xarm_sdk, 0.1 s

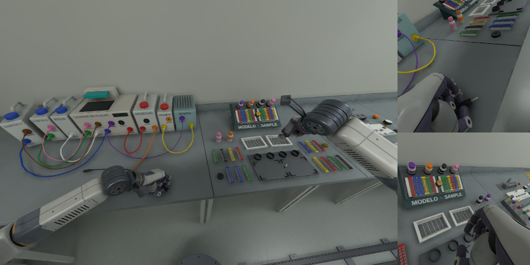R 530 -341 196, 19 22 -96, 74 -67 -1, 13, tips 17 27 106, 17 67 108, 6 44 74, -10 40 66, -21 39 59. L 389 150 -1, -16 -25 -96, -85 52 1, 0, tips 18 -38 105, 18 -58 107, 7 -43 65, -10 -41 58, -21 -40 53. Base. Head 0 43. Camera 133 0 581, 73 0 -68, 0 -100 0
right.set_servo_cartesian([530.0, -341.5, 195.7, -179.7, -16.8, 47.6])
right.set_gripper_position(117)
right.move_thumb(17.1, 27.1, 106.3)
right.move_index(17.3, 66.8, 107.5)
right.move_middle(6.3, 43.8, 74.0)
right.move_ring(-9.6, 40.0, 65.8)
right.move_little(-21.1, 39.0, 59.2)
left.set_servo_cartesian([388.9, 149.6, -0.6, 179.5, -17.1, -121.2])
left.set_gripper_position(0)
left.move_thumb(18.2, -38.0, 104.9)
left.move_index(18.4, -58.3, 107.0)
left.move_middle(6.5, -43.4, 65.2)
left.move_ring(-9.5, -40.9, 57.6)
left.move_little(-21.4, -40.5, 52.7)
base.move(0.0, 0.0, 0.0)
head.move(0.0, 43.0)

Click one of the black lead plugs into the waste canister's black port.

right.set_servo_cartesian([530.0, -341.5, 195.7, -179.7, -16.7, 47.6])
right.set_gripper_position(122)
right.move_thumb(17.1, 26.6, 107.1)
right.move_index(17.0, 66.6, 107.2)
right.move_middle(6.3, 43.9, 74.2)
right.move_ring(-9.7, 40.2, 65.6)
right.move_little(-20.9, 39.6, 58.5)
left.set_servo_cartesian([391.9, 150.7, 19.4, 178.1, -16.7, -116.8])
left.move_thumb(21.8, -63.5, 84.3)
left.move_index(25.4, -30.2, 84.8)
left.move_middle(6.5, -44.4, 63.2)
left.move_ring(-10.5, -41.9, 56.6)
left.move_little(-21.4, -41.5, 50.7)
base.move(-0.1, 0.2, 0.0)
